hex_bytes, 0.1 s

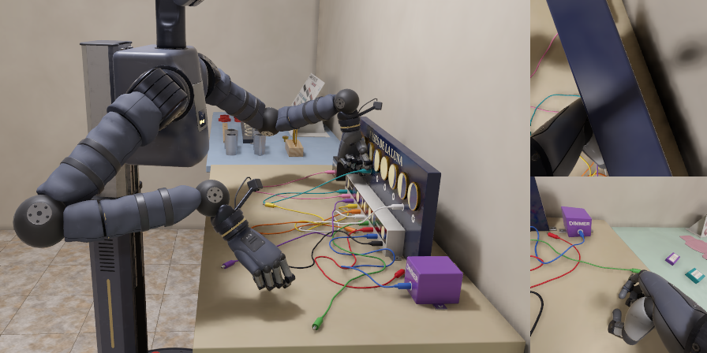R 34 532 977, 24 94 24, 72 0 -70, 10, tips 17 29 107, 18 65 107, 7 43 74, -10 40 66, -21 39 59. L 313 450 1510, 36 69 -62, 15 -70 -70, 6, tips 15 -32 105, 18 -61 108, 7 -45 62, -11 -43 56, -22 -41 51. Base. Camera 558, 1 30 96, 100 -2 0

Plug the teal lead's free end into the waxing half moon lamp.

800800800800800800E638008008008008008008008008008008008008008008008047FD804800800800DC080D80880E80080080080080080F80081A82780D80D833800800800
